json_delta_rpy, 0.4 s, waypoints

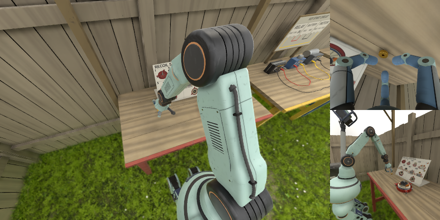R 509 70 856, 38 6 -92, -8 100 3, 36, tips 0 -26 132, 23 13 132, -22 13 133. Base. Camera 43 187 1492, 56 -19 -81, -32 -95 0

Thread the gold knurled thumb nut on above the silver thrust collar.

{"arm": {"position": {"x": 13.2, "y": 0.5, "z": -18.8}, "rotation": {"roll": -3.1, "pitch": 3.6, "yaw": 6.5}, "grip": 0.30, "thumb": {"thumb_x": 0.0, "thumb_y": -3.0, "thumb_z": 0.0}, "index": {"index_x": 3.0, "index_y": 2.0, "index_z": 0.0}, "middle": {"middle_x": -3.0, "middle_y": 2.0, "middle_z": 0.0}}}
